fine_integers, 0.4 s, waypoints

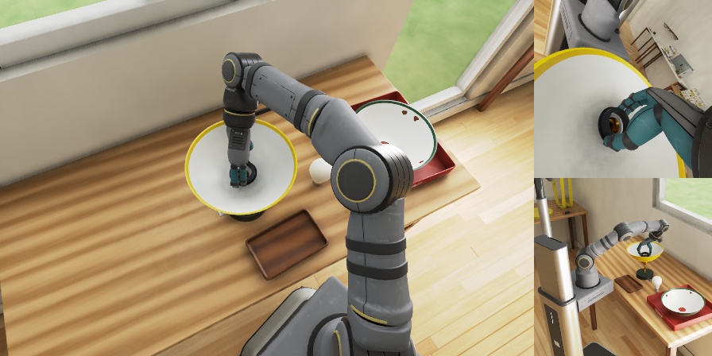R 456 -112 165, 0 0 -100, -56 83 0, 46, tips 13 8 104, 20 67 105, 5 67 105. Base. Camera 180 107 797, 32 -34 -88, -71 -70 1
45595,-11248,16525,9205,-30004,24,4598,1285,850,10438,2030,6676,10547,548,6740,10518,0,0,0

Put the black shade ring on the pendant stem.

45534,-11210,16069,9198,-30012,32,3139,1382,3030,10072,1898,5564,10405,528,5649,10308,-4,-2,0
